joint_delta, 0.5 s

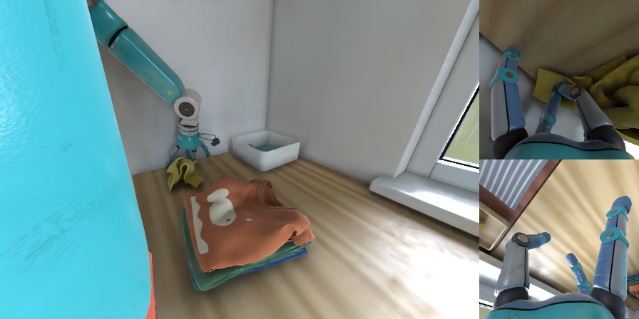R joints 80 73 -82 128 89 -76 -16, 361 -257 147, 0 1 -100, 3 100 1, 39, tips 0 -26 123, 90 0 114, 0 26 123, -96 0 108. L joints 61 100 -104 103 -109 48 -56, 303 636 24, 1 31 -95, 6 -95 -31, 0, tips 0 3 124, 76 0 122, 0 -3 127, -76 0 121. Torso joints 404. Base. Head 55 25. Camera 130 75 288, 52 74 -42, 82 -57 0

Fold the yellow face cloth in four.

R500499500500500500500501t500501500i505500496m500499500r500500500 L491493497494494489506500t500478484i500500500m500537473r500500500 B500500500
